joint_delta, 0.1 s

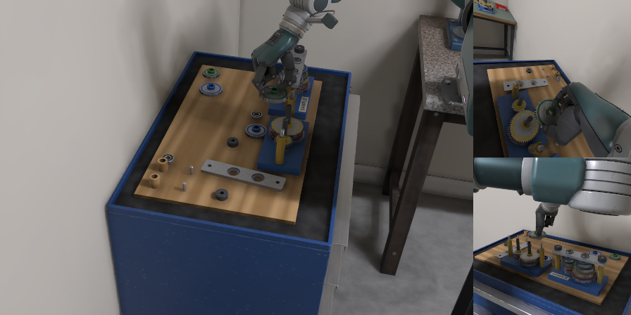R joints 76 72 -89 119 86 -42 8, 461 -157 133, -11 17 -98, 77 64 2, 7, tips 19 31 107, 18 61 109, 7 45 63, -10 43 56, -22 41 51. Torso joints 863. Base. Camera 334 950 831, 14 -77 -62, -98 -21 3

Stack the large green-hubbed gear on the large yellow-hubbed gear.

R496510499521485503517493t502522487i505478484m500500500r500500500l501499500 B500500500
